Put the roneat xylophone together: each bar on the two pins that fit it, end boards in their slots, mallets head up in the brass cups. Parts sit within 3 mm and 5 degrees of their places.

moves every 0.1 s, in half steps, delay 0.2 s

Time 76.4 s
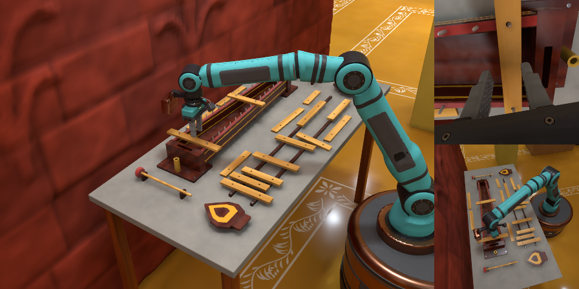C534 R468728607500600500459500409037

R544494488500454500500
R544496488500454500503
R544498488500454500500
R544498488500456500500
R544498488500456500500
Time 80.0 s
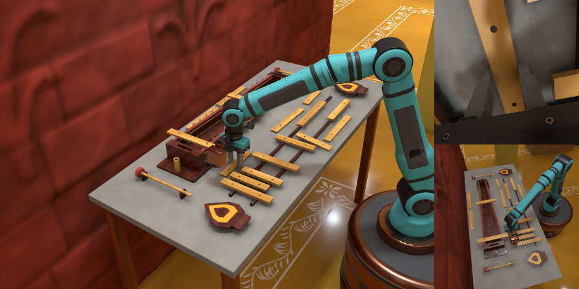C534 R503760595500600500581500441029

R503446500
R502408501
R503380505500502500500
R502366513500506500500
R506362521498510499500
R510368535500516500500
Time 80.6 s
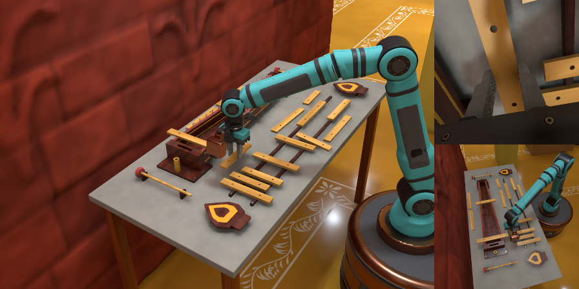C534 R503747595500600500581500441029

R512380550500522500500
R515408571500532500500
R519446588500540500500
R522482600501546498500
R523502605501546498500
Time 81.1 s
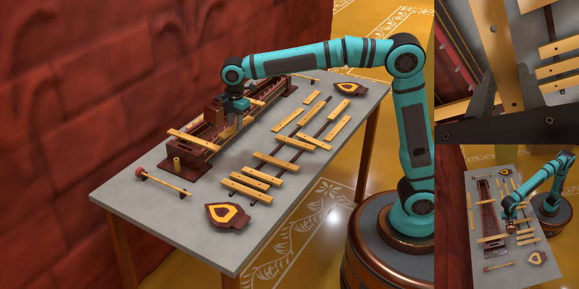C534 R504720604500600500572500431029

R523510605501546498500
R523512605502546501500
R523512605502548501500
R523512605502548501500
R523512605501548498500
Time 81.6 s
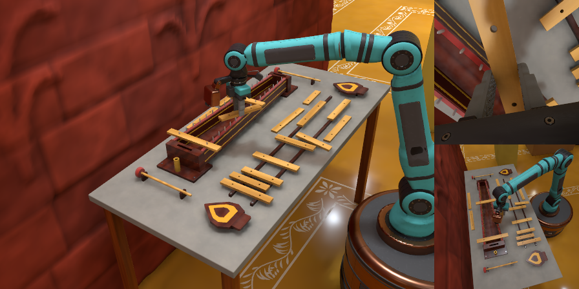C534 R509719627500600499543499410029

R523514605501546498500
R523514605501546498500
R523512605502546501500
R525510603502548501500
R523512602503548500500
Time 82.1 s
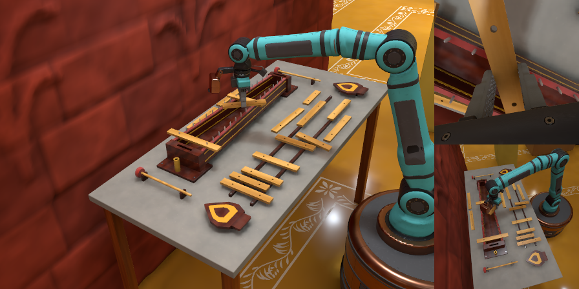C534 R513722650500600499508499400029

R523512602501548498500
R522512603501546498500
R523512605500546500500
R522514603503546500500
R521518595503544500500
